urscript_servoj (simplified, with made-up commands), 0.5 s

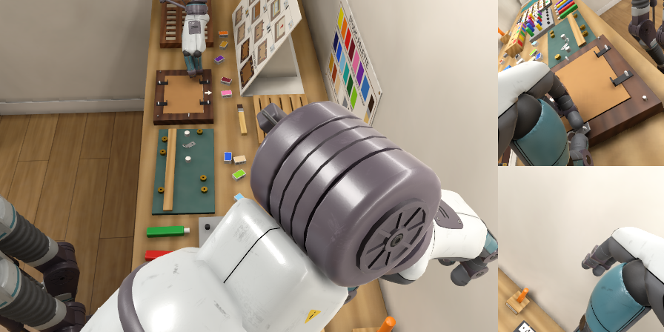R joints 26 75 20 111 77 -95 16, 518 -571 540, 0 0 -100, 100 0 0, 119, tips 21 -14 152, 30 130 154, 6 130 155. L joints 70 62 -91 77 -53 66 73, 562 422 20, -1 -5 -100, 23 97 -5, 1, tips 24 -41 134, 27 -71 136, 9 -55 81. Torso joints 563. Base. Camera 285 -734 988, 25 60 -76, 94 -34 4
right: servoj([0.4475, 1.3036, 0.3491, 1.9440, 1.3356, -1.6627, 0.2710])
right: rq_move(0)
right: set_thumb([0.021, -0.014, 0.152])
right: set_index([0.030, 0.130, 0.154])
right: set_middle([0.006, 0.130, 0.155])
left: servoj([1.2132, 1.0861, -1.5948, 1.3424, -0.9249, 1.1474, 1.2720])
left: rq_move(253)
left: set_thumb([0.024, -0.041, 0.134])
left: set_index([0.027, -0.071, 0.136])
left: set_middle([0.009, -0.055, 0.081])
set_torso([0.563])
set_base([0.000, 0.000, 0.0000])

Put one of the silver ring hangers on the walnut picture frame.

left: servoj([1.2129, 1.0862, -1.5947, 1.3421, -0.9251, 1.1470, 1.2710])
left: rq_move(244)
left: set_thumb([0.024, -0.040, 0.133])
left: set_index([0.026, -0.075, 0.136])
set_base([0.000, 0.000, 0.0001])
